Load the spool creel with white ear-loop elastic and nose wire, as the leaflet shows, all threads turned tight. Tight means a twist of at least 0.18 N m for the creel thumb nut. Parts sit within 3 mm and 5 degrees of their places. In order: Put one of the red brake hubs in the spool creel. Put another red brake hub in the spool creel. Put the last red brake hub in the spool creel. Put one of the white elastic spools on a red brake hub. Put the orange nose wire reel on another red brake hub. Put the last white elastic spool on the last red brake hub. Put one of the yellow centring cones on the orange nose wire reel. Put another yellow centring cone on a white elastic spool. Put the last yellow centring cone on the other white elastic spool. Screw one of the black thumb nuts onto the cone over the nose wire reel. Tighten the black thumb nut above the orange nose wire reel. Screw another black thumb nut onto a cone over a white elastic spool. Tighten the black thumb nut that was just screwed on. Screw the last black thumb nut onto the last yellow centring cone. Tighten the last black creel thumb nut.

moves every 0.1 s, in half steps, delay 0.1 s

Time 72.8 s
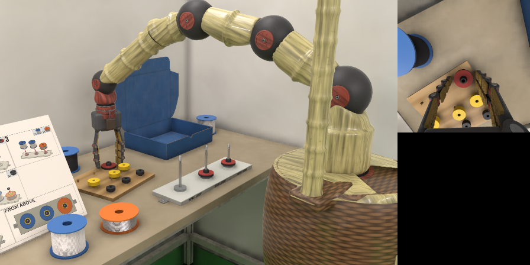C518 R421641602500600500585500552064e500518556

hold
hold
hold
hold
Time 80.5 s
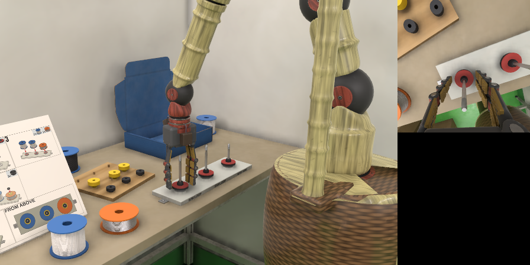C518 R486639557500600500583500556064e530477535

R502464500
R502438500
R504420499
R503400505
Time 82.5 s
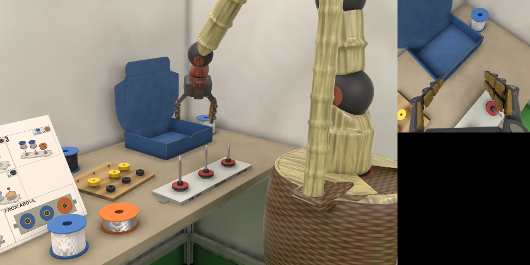C518 R496609634494588546599500513111e550472546

R520504619508514500500
R522506618506514501500
R522506618504512501500
R522506618504512501500
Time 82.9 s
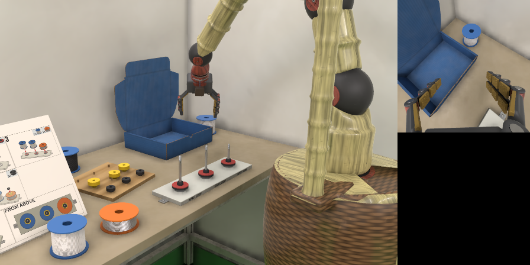C518 R499611658498587550600500503115e548479559

R522506618504512501500
R522504618504510501500
R521504616506510499500
R519506617508508498500
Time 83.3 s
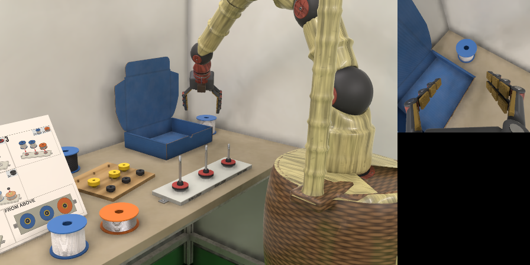C518 R503612682502586551600500496115e547488573

R519506615508508500500
R519508606508508500500
R518508592510506500500
R512518563508504500500
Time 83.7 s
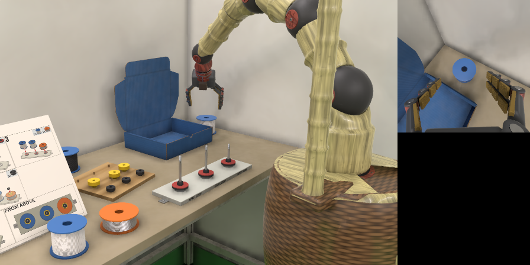C518 R506614705506584554599500490115e546501585

R508522535506502501500
R503522512
R500514502504500499500
hold
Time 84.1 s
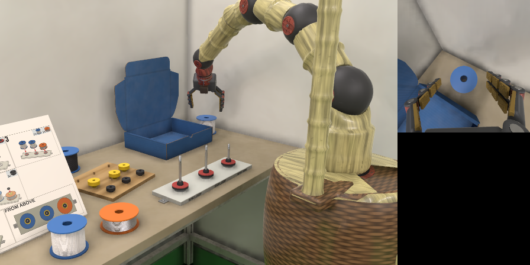C518 R508619712506583556599500489115e546509591

R500500498
hold
hold
hold
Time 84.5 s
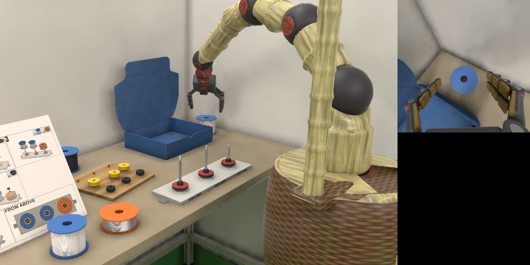C518 R508620712507582557599500489115e545510591

hold
R501496494
R498496492
R499494494
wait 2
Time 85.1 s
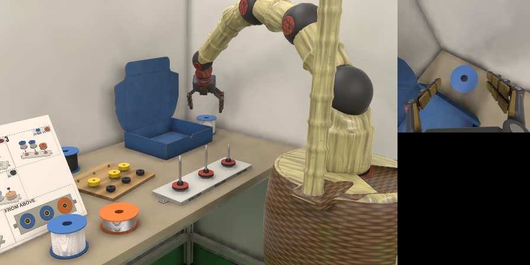C518 R507620711507582557599500489115e545510590

hold
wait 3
R502506500
R503516503500502500500
R504530507
